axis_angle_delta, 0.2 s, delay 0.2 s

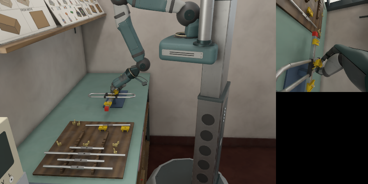R 435 120 119, 58 -31 -75, 48 88 1, 10, tips 15 29 124, 15 64 126, 7 45 62. Base. Camera -258 1147 623, 43 -82 -39, -89 -46 -3

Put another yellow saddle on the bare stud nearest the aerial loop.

position: 6.1 -10.3 0.3; rotation: -0.01 0.00 -1.00 15.8; gripper: 0.0; thumb: 0.0 0.8 -0.2; index: 0.1 -0.9 -0.2; middle: 0.0 0.0 0.0
base: 0.0 0.0 0.0
